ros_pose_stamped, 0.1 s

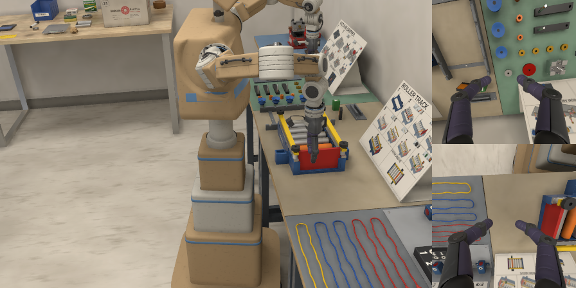R 339 -329 186, 0 0 -100, -9 100 0, 40, tips 0 -29 146, 0 28 146. L 389 465 182, 0 -1 -100, -8 100 -1, 46, tips 0 32 146, 0 -31 147. Base. Camera 208 -1647 995, -12 86 -50, 99 11 -5
right_pose: {position: {x: 0.3387, y: -0.3293, z: 0.1862}, orientation: {x: -0.047, y: 0.999, z: 0.000, w: 0.002}}
right_gripper: {position: 0.0403}
right_thumb: {thumb_x: 0.0000, thumb_y: -0.0286, thumb_z: 0.1459}
right_index: {index_x: 0.0000, index_y: 0.0283, index_z: 0.1461}
left_pose: {position: {x: 0.3894, y: 0.4647, z: 0.1820}, orientation: {x: 0.038, y: -0.999, z: 0.003, w: 0.000}}
left_gripper: {position: 0.0462}
left_thumb: {thumb_x: 0.0000, thumb_y: 0.0316, thumb_z: 0.1458}
left_index: {index_x: 0.0000, index_y: -0.0312, index_z: 0.1469}
base: {forward: 0.0000, left: 0.0000, turn_left: 0.000}

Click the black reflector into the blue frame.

right_pose: {position: {x: 0.3389, y: -0.3293, z: 0.1863}, orientation: {x: -0.047, y: 0.999, z: 0.000, w: 0.002}}
right_gripper: {position: 0.0405}
right_thumb: {thumb_x: 0.0000, thumb_y: -0.0283, thumb_z: 0.1458}
right_index: {index_x: 0.0000, index_y: 0.0276, index_z: 0.1460}
left_pose: {position: {x: 0.3885, y: 0.4730, z: 0.1634}, orientation: {x: 0.090, y: -0.996, z: 0.000, w: -0.002}}
left_gripper: {position: 0.0465}
left_thumb: {thumb_x: 0.0000, thumb_y: 0.0317, thumb_z: 0.1458}
left_index: {index_x: 0.0000, index_y: -0.0314, index_z: 0.1469}
